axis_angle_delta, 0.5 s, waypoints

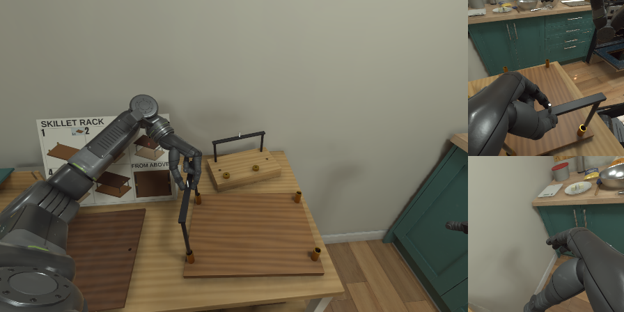R 511 -223 785, 57 58 -58, 71 -70 0, 96, tips 15 -12 123, 21 106 124, 4 106 125, -13 107 122, -28 104 102. L 363 350 715, -49 -34 -80, -52 85 -5, 2, tips 18 -35 124, 17 -60 125, 6 -45 63, -10 -43 56, -22 -41 51. Base. Head 30 38. Camera 68 45 1135, 68 39 -62, 49 -87 0

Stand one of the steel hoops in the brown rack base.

right position: 0.0 0.0 0.0
left position: 0.0 0.1 -0.3; rotation: -0.65 -0.32 -0.69 1.7; gripper: 0.0; thumb: 0.1 -2.1 -0.8; index: 0.2 2.0 -0.8; middle: 0.0 0.0 0.0; ring: 0.0 0.0 0.0; little: 0.0 0.0 0.0
base: 0.0 0.0 0.0
